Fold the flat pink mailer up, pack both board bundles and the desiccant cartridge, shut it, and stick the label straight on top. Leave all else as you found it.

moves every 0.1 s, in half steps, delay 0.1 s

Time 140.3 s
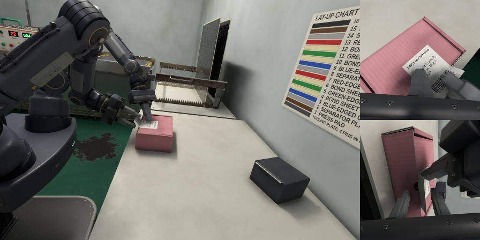C522 R470579428593538504538407502040e442497382 L481579434542578453428498431000e401489494

hold
R499498498500500500496
hold
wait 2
R499498498500500500496
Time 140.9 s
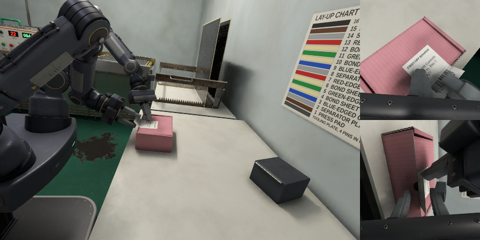C522 R470579428593538504538407502036e442497382 L481579434542578453428498431000e401489494

hold
R497500499500500500496
hold
R499498498500500500496
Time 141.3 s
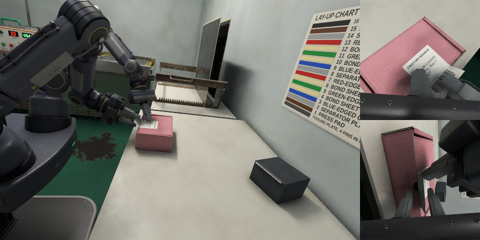C522 R470579428593538504538407502028e442497382 L481579434542578453428498431000e401489494

R499498498
R499498498502500499496
hold
R499500498500500500496
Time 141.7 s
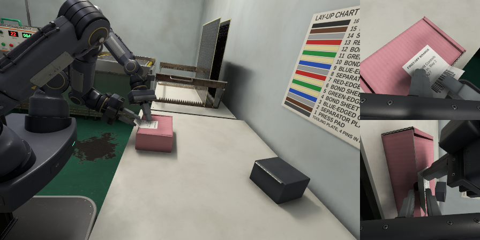C522 R470579428593538504538407501020e442497382 L481579434542578453428498431000e401489494

hold
R497500499500500500496
hold
R499498498500500500497
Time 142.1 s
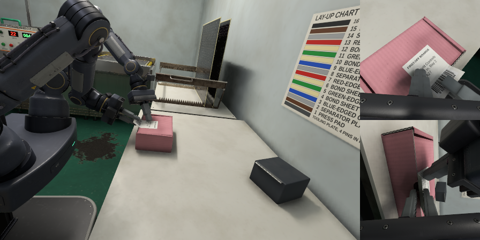C522 R470579428593538504538407501012e442497382 L481579434542578453428498431000e401489494

R499498498
R499498498500500500497
hold
R499498498499500498497
